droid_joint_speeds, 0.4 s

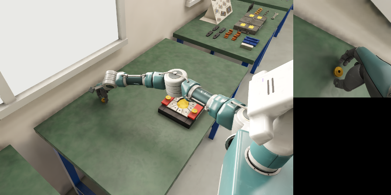R joints 80 35 -93 42 63 -51 50, 758 -368 870, -1 0 -100, 87 -50 -1, 45, tips 15 16 125, 24 77 125, 6 77 125, -10 41 66, -22 39 60. Torso joints 690. Base. Camera 223 336 1696, 26 -68 -69, -93 -38 2

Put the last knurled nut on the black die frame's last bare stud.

[-0.04, -0.03, 0.01, -0.06, -0.01, 0.04, -0.01, 0.53, 0.000, 0.000, 0.000, 0.000, 0.000, 0.000, 0.000, 0.000, 0.000, 0.000, 0.000, 0.000, 0.000, 0.000, 0.000, 0.000, 0.000, 0.000, 0.000]
